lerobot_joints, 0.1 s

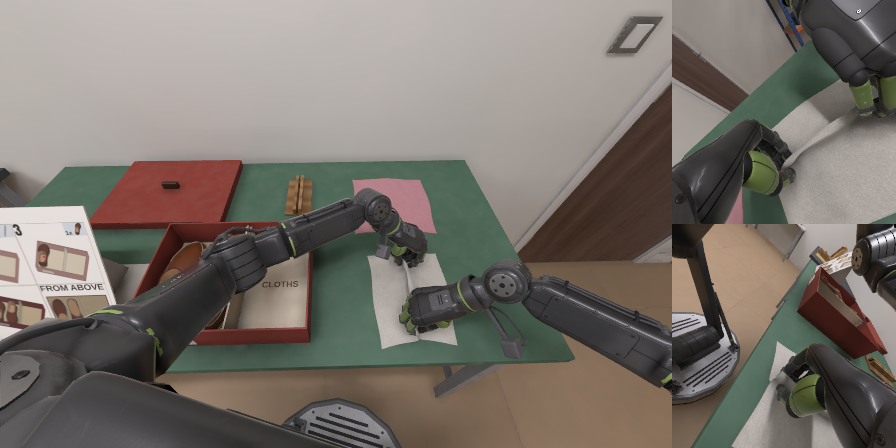R joints 53 48 -81 106 92 -55 -58, 348 -110 15, 0 0 -100, -24 97 0, 0, tips 16 45 120, 20 58 125, 4 58 124, -13 55 122, -28 57 109. L joints 52 9 -63 65 69 -58 -36, 516 -63 15, 0 -1 -100, -22 97 -1, 8, tips 15 -33 124, 21 -60 125, 4 -51 125, -12 -47 121, -27 -49 109. Torso joints 453. Base. Head 14 49. Camera 99 17 619, 63 16 -76, 25 -97 0
{"right_j1.pos": 52.8, "right_j2.pos": 48.1, "right_j3.pos": -80.8, "right_j4.pos": 106.0, "right_j5.pos": 92.0, "right_j6.pos": -54.8, "right_j7.pos": -57.8, "right_grip.pos": 0, "right_thumb_x.pos": 16.1, "right_thumb_y.pos": 44.8, "right_thumb_z.pos": 119.8, "right_index_x.pos": 20.3, "right_index_y.pos": 58.4, "right_index_z.pos": 124.7, "right_middle_x.pos": 3.9, "right_middle_y.pos": 57.9, "right_middle_z.pos": 123.7, "right_ring_x.pos": -12.6, "right_ring_y.pos": 55.4, "right_ring_z.pos": 122.1, "right_little_x.pos": -27.7, "right_little_y.pos": 57.2, "right_little_z.pos": 109.3, "left_j1.pos": 52.0, "left_j2.pos": 8.7, "left_j3.pos": -62.6, "left_j4.pos": 65.4, "left_j5.pos": 68.6, "left_j6.pos": -58.0, "left_j7.pos": -35.8, "left_grip.pos": 8, "left_thumb_x.pos": 15.0, "left_thumb_y.pos": -33.1, "left_thumb_z.pos": 124.1, "left_index_x.pos": 21.1, "left_index_y.pos": -60.4, "left_index_z.pos": 125.1, "left_middle_x.pos": 4.3, "left_middle_y.pos": -51.3, "left_middle_z.pos": 125.4, "left_ring_x.pos": -12.5, "left_ring_y.pos": -47.4, "left_ring_z.pos": 121.2, "left_little_x.pos": -27.3, "left_little_y.pos": -49.0, "left_little_z.pos": 109.3, "t1.pos": 453.4, "forward.pos": 0.0, "left.pos": 0.0, "turn_left.pos": 0.0, "pan.pos": 14.2, "tilt.pos": 49.3}

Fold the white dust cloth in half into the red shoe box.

{"right_j1.pos": 52.7, "right_j2.pos": 48.1, "right_j3.pos": -80.9, "right_j4.pos": 106.0, "right_j5.pos": 92.0, "right_j6.pos": -54.8, "right_j7.pos": -57.8, "right_grip.pos": 0, "right_thumb_x.pos": 16.5, "right_thumb_y.pos": 48.1, "right_thumb_z.pos": 118.5, "right_index_x.pos": 20.4, "right_index_y.pos": 49.4, "right_index_z.pos": 121.7, "right_middle_x.pos": 4.0, "right_middle_y.pos": 56.4, "right_middle_z.pos": 123.5, "right_ring_x.pos": -12.6, "right_ring_y.pos": 54.2, "right_ring_z.pos": 122.1, "right_little_x.pos": -27.6, "right_little_y.pos": 56.0, "right_little_z.pos": 109.3, "left_j1.pos": 51.9, "left_j2.pos": 8.7, "left_j3.pos": -62.6, "left_j4.pos": 65.3, "left_j5.pos": 68.6, "left_j6.pos": -57.9, "left_j7.pos": -35.9, "left_grip.pos": 6, "left_thumb_x.pos": 15.0, "left_thumb_y.pos": -35.1, "left_thumb_z.pos": 124.1, "left_index_x.pos": 21.1, "left_index_y.pos": -60.4, "left_index_z.pos": 124.8, "left_middle_x.pos": 4.3, "left_middle_y.pos": -50.3, "left_middle_z.pos": 125.4, "left_ring_x.pos": -12.5, "left_ring_y.pos": -50.4, "left_ring_z.pos": 121.2, "left_little_x.pos": -27.2, "left_little_y.pos": -51.0, "left_little_z.pos": 109.3, "t1.pos": 453.3, "forward.pos": -0.1, "left.pos": 0.2, "turn_left.pos": 0.0, "pan.pos": 14.2, "tilt.pos": 49.3}
